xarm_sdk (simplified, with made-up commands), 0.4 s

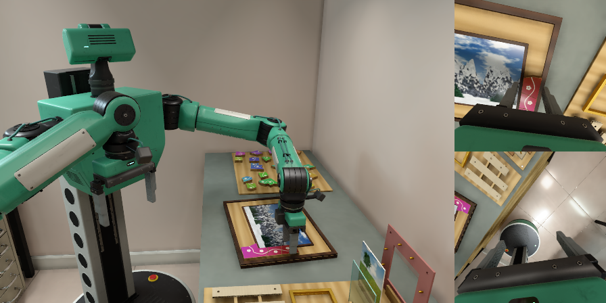R 448 -226 292, 0 -1 -100, 0 -100 1, 110. L 639 173 46, 0 0 -100, 71 -70 0, 51. Base. Camera 981 -581 638, -57 75 -35, 80 60 -1
right.set_servo_cartesian([447.7, -226.0, 292.3, 179.6, 0.1, 0.0])
right.set_gripper_position(850)
left.set_servo_cartesian([638.5, 172.9, 45.6, 180.0, 0.0, 45.2])
left.set_gripper_position(395)
base.move(0.0, 0.0, 0.0)

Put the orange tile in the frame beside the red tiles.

right.set_servo_cartesian([447.7, -225.9, 292.3, 179.6, 0.0, 0.0])
left.set_servo_cartesian([612.1, 232.5, 73.6, 180.3, 0.4, 41.6])
base.move(0.0, -0.2, 0.0)
